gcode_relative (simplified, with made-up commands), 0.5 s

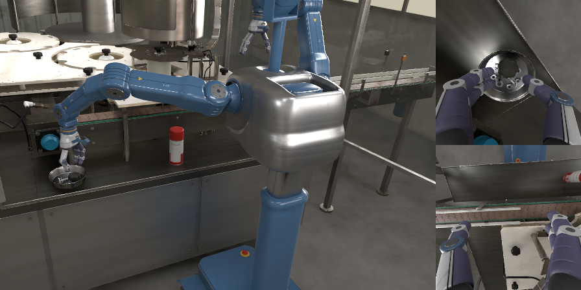R 546 -225 493, 0 0 -100, 0 100 0, 126, tips 0 -75 146, 12 74 147, -12 74 147. L 424 673 100, 1 0 -100, -72 70 0, 48, tips 0 33 145, 12 -32 146, -12 -32 147. Camera -998 793 905, 78 -43 -46, -45 -89 7

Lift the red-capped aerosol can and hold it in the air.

T2 G91 G1 X1.6 Y-26.4 Z1.1 A-5.2 B0.3 C3.3 S73.8
T2 M100 (thumb) 0.0 18.5 -0.1
T2 M100 (index) 0.0 -18.8 0.0
T2 M100 (middle) 0.0 -17.7 0.0
